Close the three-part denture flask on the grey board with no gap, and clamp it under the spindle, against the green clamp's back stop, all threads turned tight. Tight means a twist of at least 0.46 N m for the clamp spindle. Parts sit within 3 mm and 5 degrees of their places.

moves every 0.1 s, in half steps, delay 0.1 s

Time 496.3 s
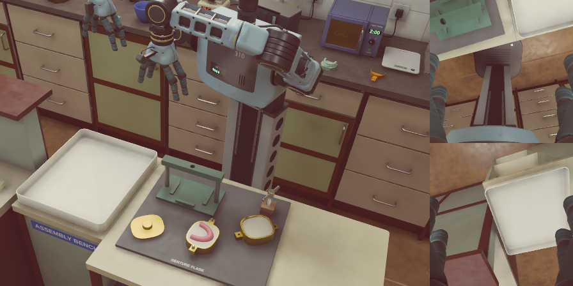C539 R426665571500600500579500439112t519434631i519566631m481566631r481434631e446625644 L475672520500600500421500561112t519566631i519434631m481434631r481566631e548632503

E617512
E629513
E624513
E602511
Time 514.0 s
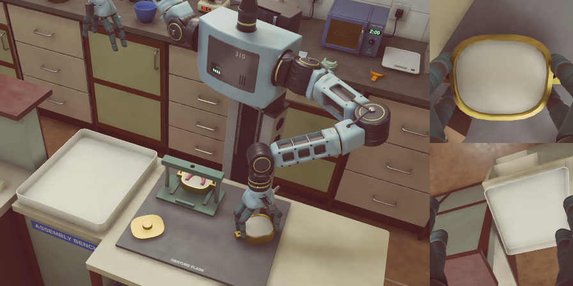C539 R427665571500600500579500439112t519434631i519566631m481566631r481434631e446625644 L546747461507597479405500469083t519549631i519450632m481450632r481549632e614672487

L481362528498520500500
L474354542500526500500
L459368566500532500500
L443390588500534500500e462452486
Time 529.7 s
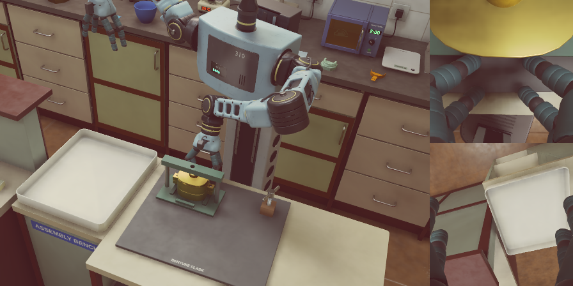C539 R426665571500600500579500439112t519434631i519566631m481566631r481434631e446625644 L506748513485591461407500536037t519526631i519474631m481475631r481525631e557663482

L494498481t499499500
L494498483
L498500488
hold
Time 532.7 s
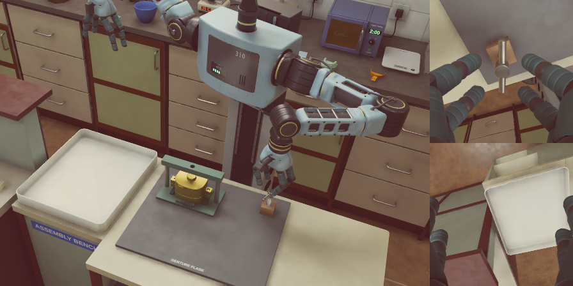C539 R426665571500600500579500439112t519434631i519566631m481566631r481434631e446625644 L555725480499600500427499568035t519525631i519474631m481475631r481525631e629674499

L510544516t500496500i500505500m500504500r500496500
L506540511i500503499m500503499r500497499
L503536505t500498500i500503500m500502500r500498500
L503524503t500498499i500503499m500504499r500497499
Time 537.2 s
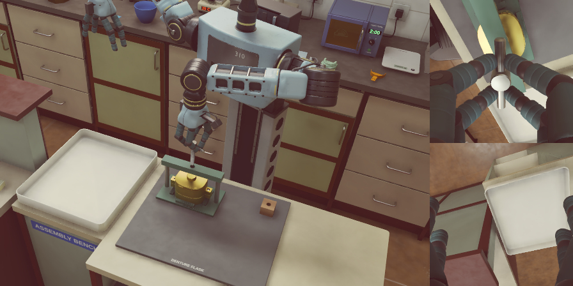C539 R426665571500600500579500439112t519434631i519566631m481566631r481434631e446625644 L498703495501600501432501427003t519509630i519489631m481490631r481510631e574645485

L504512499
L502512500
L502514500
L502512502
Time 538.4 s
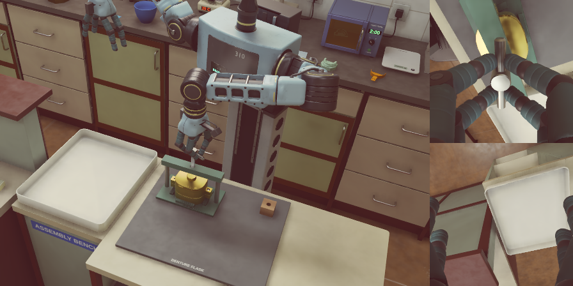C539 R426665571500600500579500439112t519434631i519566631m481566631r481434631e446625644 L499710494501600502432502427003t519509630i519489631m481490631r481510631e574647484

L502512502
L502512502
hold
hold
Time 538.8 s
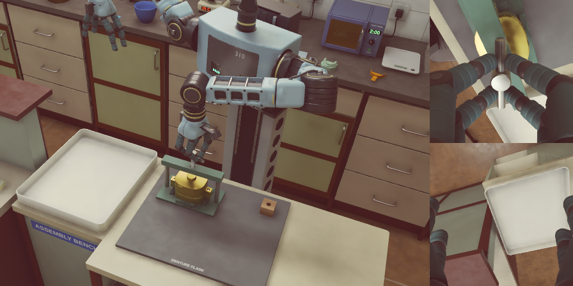C539 R426665571500600500579500439112t519434631i519566631m481566631r481434631e446625644 L499712494501600502432502427003t519509631i519489631m481490631r481510631e573648483

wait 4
L504500501
hold
hold
Lt500489495i500518491m500517491r500483491
L504496501t500496499i500506498m500506498r500494498
L504490499t500501500i500499500m500499500r500501500
L504482501t500503500i500497500m500497500r500503500
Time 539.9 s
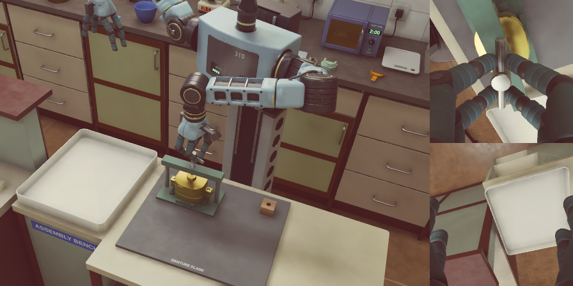C539 R426665571500600500579500439112t519434631i519566631m481566631r481434631e446625644 L499712495501600501432502427005t519510631i519489631m481489631r481511631e573649483

L506472509t500505500i500495500m500495500r500505500
L510466520498500500500t500513500i500488500m500488500r500512500
L516472536498500502500t500511500i500490500m500490500r500510500
L520480545497500503500i500493500e514480507
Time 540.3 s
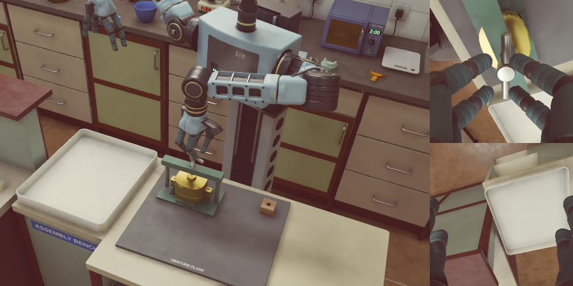C539 R426665571500600500579500439112t519434631i519566631m481566631r481434631e446625644 L499708496501600501432501427021t519519631i519482631m481482631r481518631e574647484

L518490535
hold
Lm500499500
L502500502
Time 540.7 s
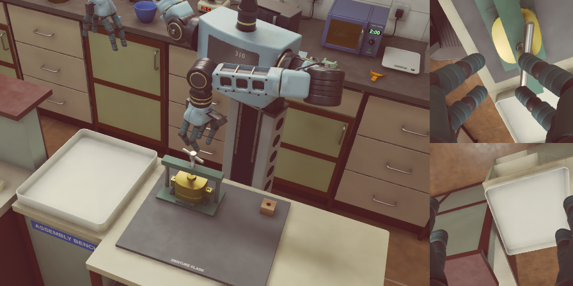C539 R426665571500600500579500439112t519434631i519566631m481566631r481434631e446625644 L502706502500600499432499427030t519523631i519477631m481478631r481523631e576644485

hold
Lt500499500
Lt500490501i500503502m500503502r500499503
Lt500473501i500505505m500505505r500495506
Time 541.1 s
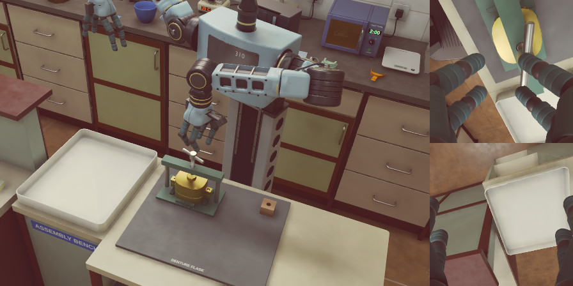C539 R426665571500600500579500439112t519434631i519566631m481566631r481434631e446625644 L502706501500600500432500427029t519523631i519477631m481477631r481523631e576644485

Lt500457495i500505508m500510508r500491508
Lt500451485i500512506m500510507r500488506
Li500509504r500491503
Lm500505501
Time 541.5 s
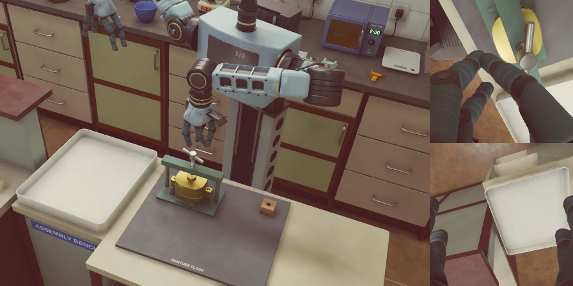C539 R426665571500600500579500439112t519434631i519566631m481566631r481434631e446625644 L502706502500600500432500427000t519484631i519475640m481485639r481515639e576644485

Lt500487491i500509500m500504500r500497500
Lt498492494i500515498m500502498r500498498
Lt493500497i500517490m500502490r500498491
Lt487511501i500519476m500503476r500501477
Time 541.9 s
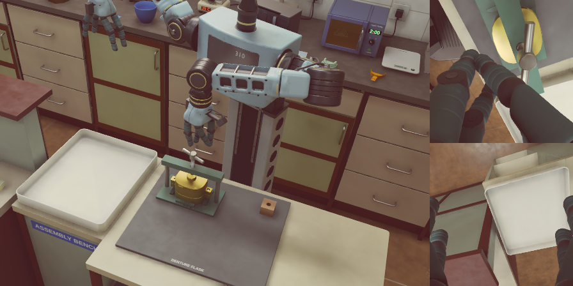C539 R426665571500600500579500439112t519434631i519566631m481566631r481434631e446625644 L502706502500600500432500427000t518481629i519470641m481489640r481511639e576644485

Lt486516501i500514468m500498469r500500470
Lt491514501i500509472m500495476r500504476
hold
Lt497506501i500499492
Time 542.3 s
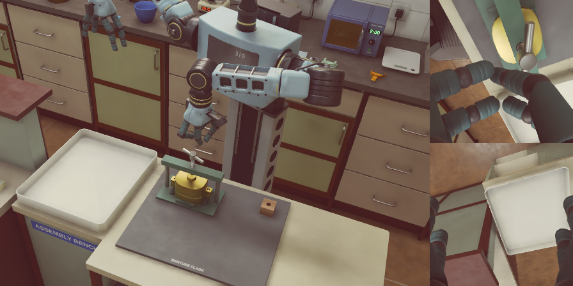C539 R426665571500600500579500439112t519434631i519566631m481566631r481434631e446625644 L502706502500600500432500427000t504497631i519486613m481490611r481510611e576644485

Lt497503501i500500496m500497497r500503497
L502500502m500499497r500501497
L500510502i500501498m500500497
L498524502t499499500r500500498
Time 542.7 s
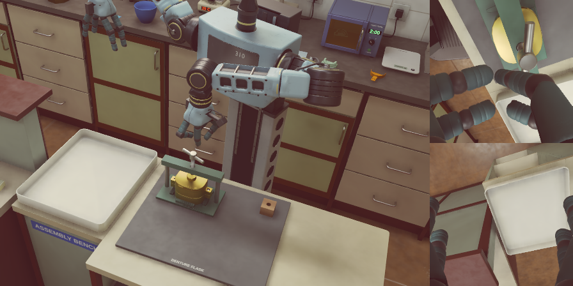C539 R426665571500600500579500439112t519434631i519566631m481566631r481434631e446625644 L502706502500600500432500427000t502501632i519486607m481487607r481513607e576644485

L504532501
L513532495i500501499
L528522478
L534512458
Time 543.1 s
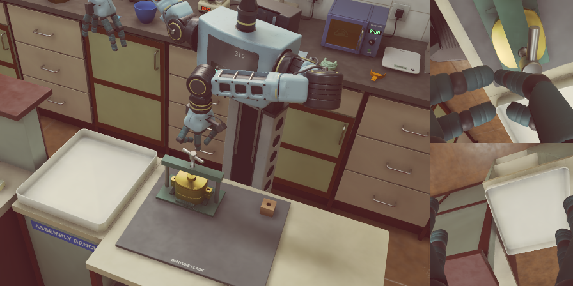C539 R426665571500600500579500439112t519434631i519566631m481566631r481434631e446625644 L502711501500600500432500427000t501500632i519487606m481488605r481512605e576646484

L517504435
L487500421
L447500435
L419500466t500500501
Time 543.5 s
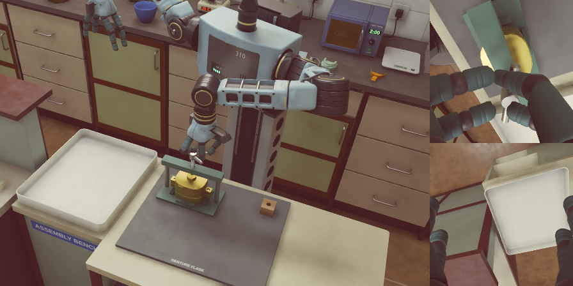C539 R427664571500600500579500439112t519434631i519566631m481566631r481434631e446625644 L504712490500600500432500427000t502498631i519487606m481488605r481512605e580649483

L413500514t500502501e413492514
L430500556
L473498585t499503501
L518498592t499503501
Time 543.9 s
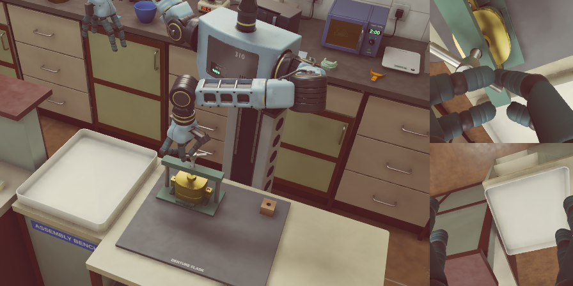C539 R426665571500600500579500439112t519434631i519566631m481566631r481434631e446625644 L490713492501600500432500427000t502499632i519487606m481488605r481513605e567649484

L563498566
L588500528t499499499
L587500477
L567502439t499496499
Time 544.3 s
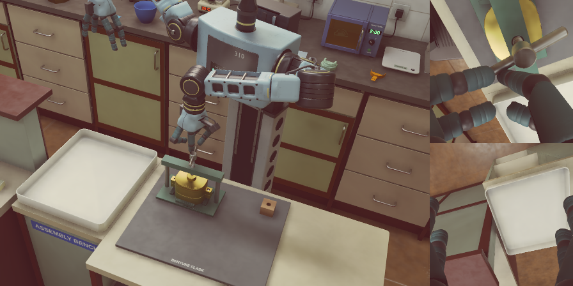C539 R426665572500600500579500439112t519434631i519566631m481566631r481434631e446626644 L497712502499600499432499427000t501503634i519487606m481488605r481513605e572646484

L523502415t499496499
L480502414e485512495
L439502441e441500502
L414502481t500504501
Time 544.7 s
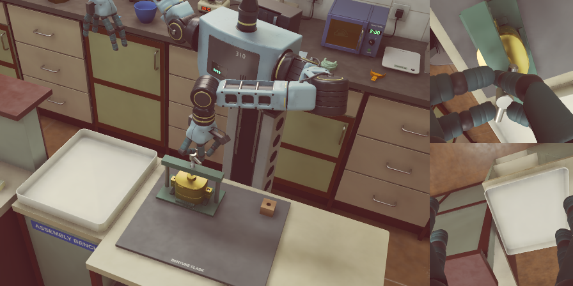C539 R427664571500600500579500439112t519434631i519566631m481566631r481434631e446625644 L504713491500600500432500427000t501496631i519487606m481488605r481513605e579649483

L419500532t500506501
L442500572
L488498590t500503500
L534498585
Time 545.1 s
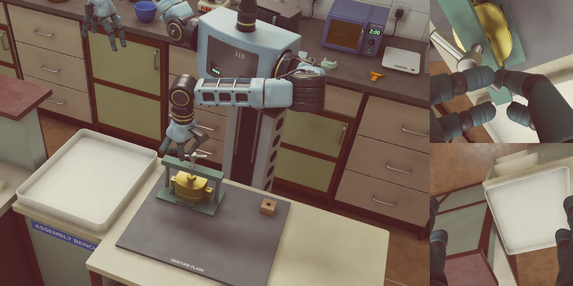C539 R426665571500600500579500439112t519434631i519566631m481566631r481434631e446625644 L491713492501600500432500427000t501500632i519487606m481488605r481513605e566648484

L574498552t499499500
L592500511t499499500
L582500462
L556502429t500495498
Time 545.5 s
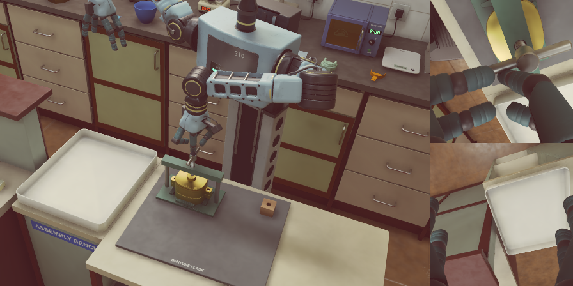C539 R426665572500600500579500439112t519434631i519566631m481566631r481434631e446625644 L501713502499600499432499427000t501504634i519487606m481488605r481513605e573647484

L508502412e515512495
L463502420t500497499e467506499
L425502455e427500505
L410502499t499503501
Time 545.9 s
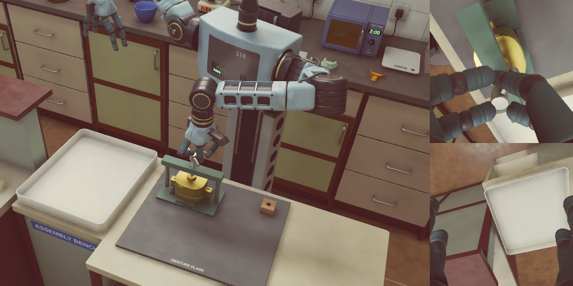C539 R427664571500600500579500439112t519434631i519566631m481566631r481434631e446625644 L502713488500600500432500427000t501495630i519487606m481488605r481513605e579649483

L426500546
L458498580t499505501
L507498591t499504501
L551498579
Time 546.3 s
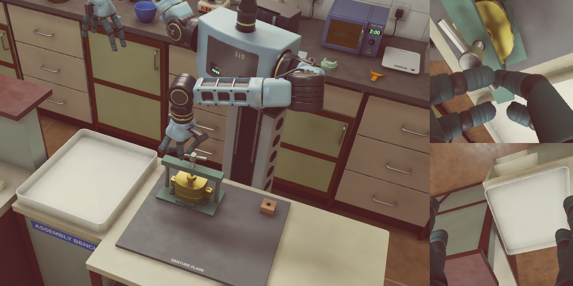C539 R426665571500600500579500439112t519434631i519566631m481566631r481434631e446625644 L490714493501600500432500427000t501499632i519487606m481488605r481513605e566648485

L582500538t499500500
L593500495
L573502448t499497499
L540502420e547514492
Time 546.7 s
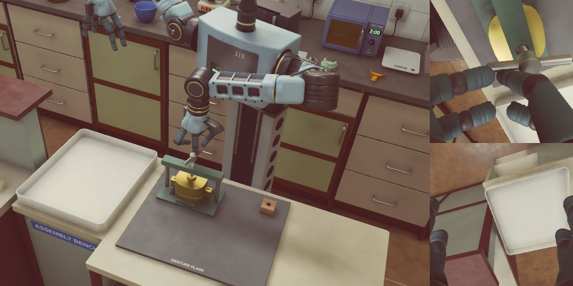C539 R426665572500600500579500439112t519434631i519566631m481566631r481434631e446626644 L502713501499600499432499427000t501502633i519487606m481488605r481513605e574647484

L490502414t500498499e495510495
L448502429e451504500
L418502470
L411502515t499504501
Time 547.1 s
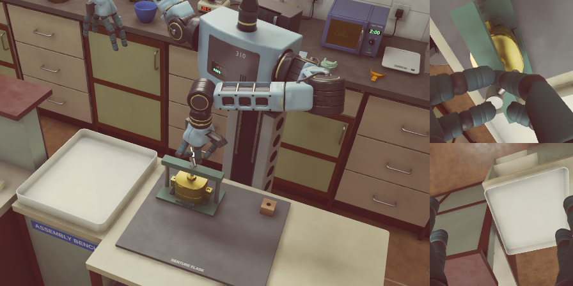C539 R427664571500600500579500439112t519434631i519566631m481566631r481434631e446625644 L502714489500600500432500427000t501496631i519487606m481488605r481513605e577649483

L436500563t499504501
L474498589t499504501
L525498589
L565498566
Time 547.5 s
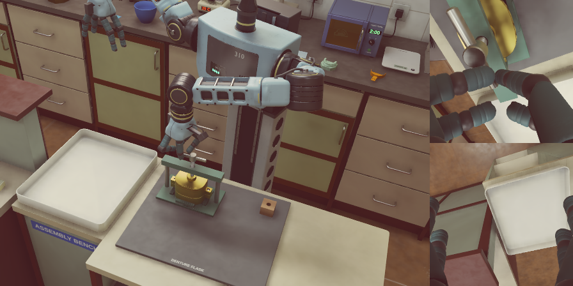C539 R426665571500600500579500439112t519434631i519566631m481566631r481434631e446625644 L490714497500600499432500427000t501502633i519487606m481488605r481513605e565648485

L588500520
L590500479
L564500454t499497499
L534498450t499497499
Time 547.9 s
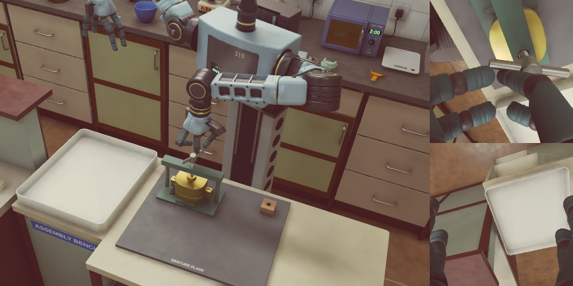C539 R426665572500600500579500439112t519434631i519566631m481566631r481434631e446625644 L503714500499600499432499427000t501502633i519487606m481488605r481513605e576647483

L509490465t499497499e510500500
L499478486e499488504
L484462499
L472456504500500500500t500501500
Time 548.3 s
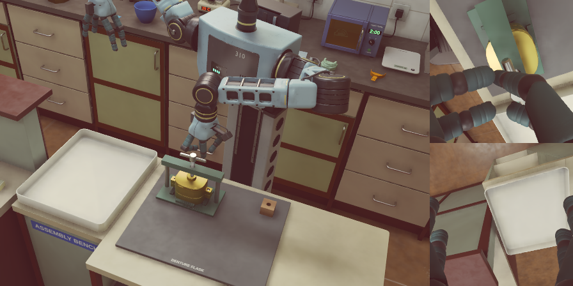C539 R426665571500600500579500439112t519434631i519566631m481566631r481434631e446625644 L505712495500600500432500427000t501498632i519487606m481488605r481513605e581648483

L474466503t500501500
hold
Lt500501500
L502498502
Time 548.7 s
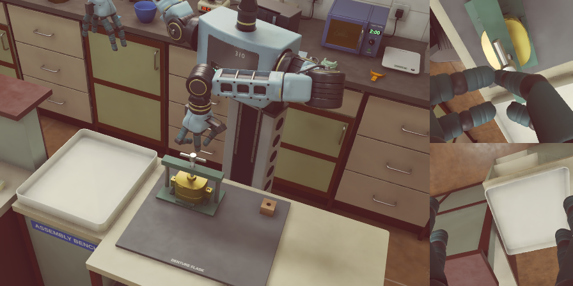C539 R426665571500600500579500439112t519434631i519566631m481566631r481434631e446625644 L501707495500600500432500427000t501499632i519487606m481488605r481513605e577646484

hold
Lt500501500
Lt502510504i500495509m500494509r500506509
Lt507530507i500479522m500478522r500521522
Lt512550503i500459525m500459525r500541525
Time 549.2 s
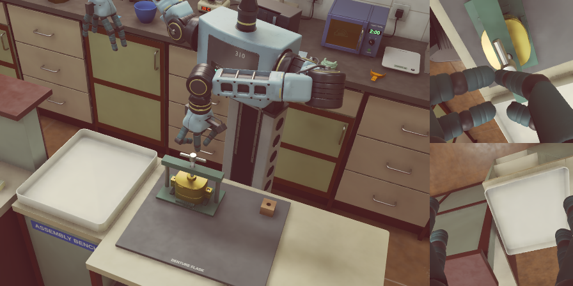C539 R426665571500600500579500439112t519434631i519566631m481566631r481434631e446625644 L501707495500600500432500427000t502501633i519487607m481487607r481513607e577646484

Lt513550498i500453517m500453517r500547517
Lt509538494m500465507
Lt505522493i500480500m500480500r500520500
Lt504510496
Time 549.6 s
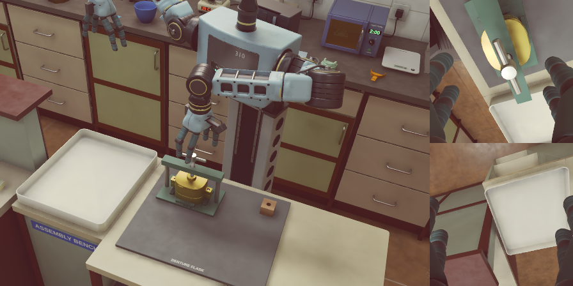C539 R426665571500600500579500439112t519434631i519566631m481566631r481434631e446625644 L501707495500600500432500427097t515556635i519442632m481442632r481558632e577646484

hold
L502498500500494500500t502496499i500506500m500506500r500493500
L500498500500466500500t500489500i500512500m500512500r500487500
L500500500500434500500t500489500i500512500m500512500
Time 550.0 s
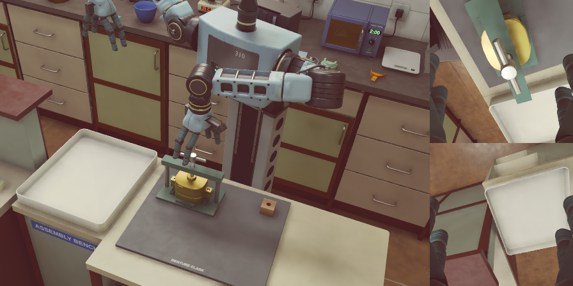C539 R426665571500600500579500439112t519434631i519566631m481566631r481434631e446625644 L501707495500600500432500426112t519564631i519435631m481435631r481565631e577646484

L498500500500406500500t500489500i500511500m500511500r500489500
L498500500500392500500t500489500i500511500m500511500r500489500e492480512
L496498501500386500500t500489500i500511500m500511500r500488500
L496498501500384500500t500489500i500511500m500511500r500489500
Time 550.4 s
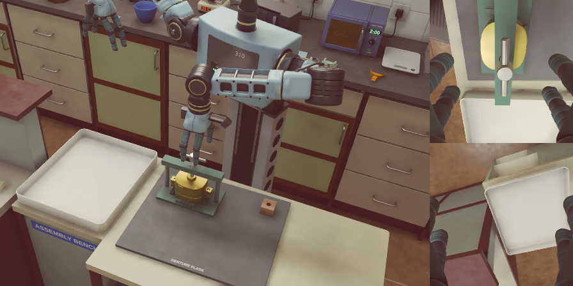C539 R426665571500600500579500439112t519434631i519566631m481566631r481434631e446625644 L501707495500600500473500404084t519550631i519449631m481450631r481550631e576644485

L496498499500384500500t500489500i500511500m500511500r500489500
L498500498500384500500t500489500i500511500m500511500r500488500
L498500498500384500500t500489500i500511500m500511500r500488500
L498500500500384500500t500495500i500510500m500510500r500495500e491474516
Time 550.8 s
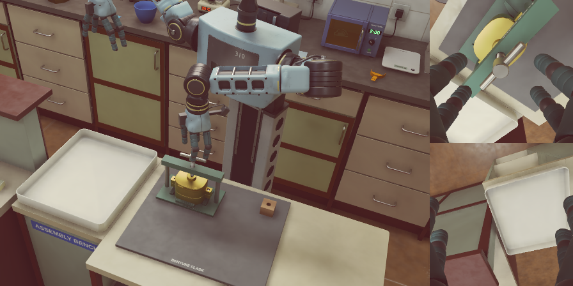C539 R426665571500600500579500439112t519434631i519566631m481566631r481434631e446625644 L500707495500600500532500405061t519538631i519460632m481461631r481539631e575640487

L498500500500392500500t500495500i500505500m500505500r500495500
L498504500500406500500t500498499i500502499m500502499
L498516500500436500500t500496499i500503499m500503499r500495499
L500530502500464500500i500504499m500504499r500497499
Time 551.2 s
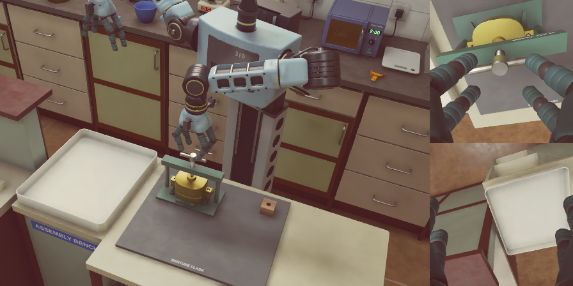C539 R426665571500600500579500439112t519434631i519566631m481566631r481434631e446625644 L499707494500600500587500451043t519529631i519470631m481470631r481530631e574636490

L502540502t500500501i500501500m500501500r500499500
L502540502t500501500
L502528502t500501500
hold
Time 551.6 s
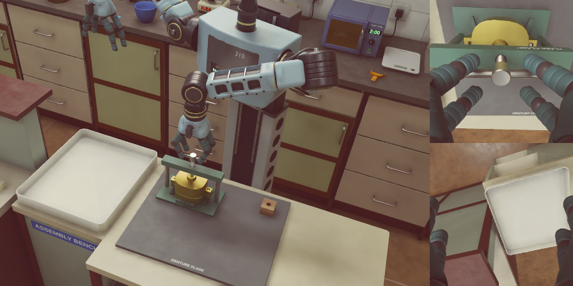C539 R426665571500600500579500439112t519434631i519566631m481566631r481434631e446625644 L499713495501600500594500466039t519528631i519472631m481472631r481528631e572637490

hold
hold
L502500502500530500500
L502500500500562502500
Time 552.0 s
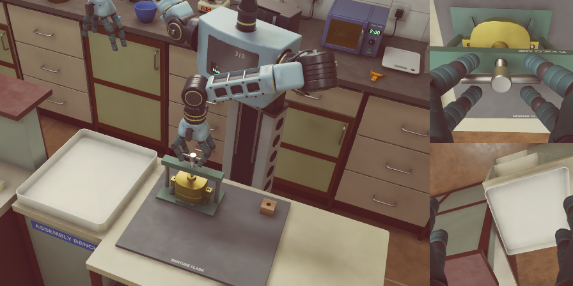C539 R426665571500600500579500439112t519434631i519566631m481566631r481434631e446625644 L499715495501600500594500466040t519528631i519472631m481472631r481528631e572637489

L502500500500592502500
L502498500500604502500
L504500501500610500500
L502498502500610500500e502518489
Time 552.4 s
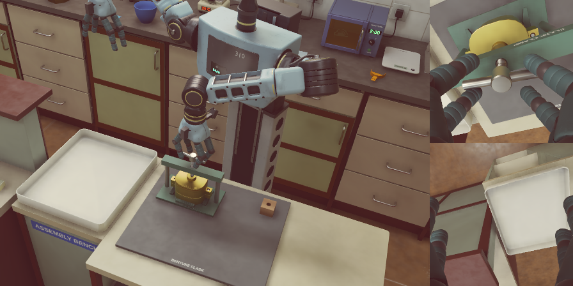C539 R426665571500600500579500439112t519434631i519566631m481566631r481434631e446625644 L499715495500600500570500429040t519528631i519472631m481472631r481528631e573640487

L502500502500610500500
L502500502500606500500
L502500502500598500500t500500501
L504498501500586500500
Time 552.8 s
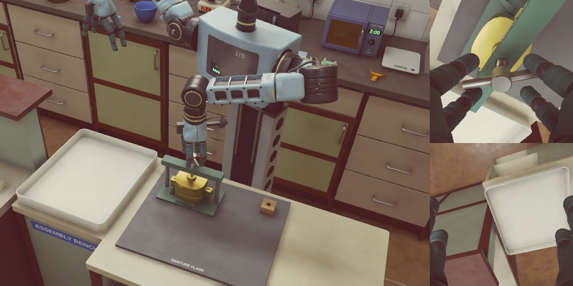C539 R426665571500600500579500439112t519434631i519566631m481566631r481434631e446625644 L499715495500600501513501401040t519528631i519472631m481472631r481528631e573644485

L502498502500574502500
L504500501500564502500
L502500502500558500500
L502500502500554500500t499501500m500499501e498504498
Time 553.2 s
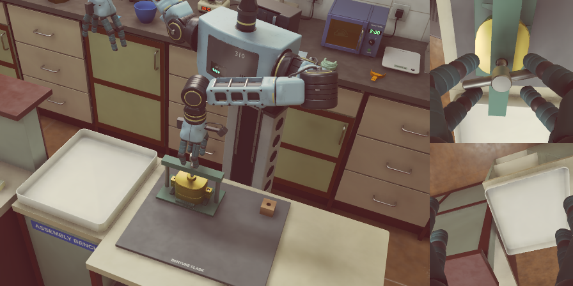C539 R426665571500600500579500439112t519434631i519566631m481566631r481434631e446625644 L499715495500600501466501406040t519528632i519472631m481472631r481528631e574647484

L502500502500552500500
L504500501500552500500
L502500502500554500500t499501499
L502500502500554500500m500498500
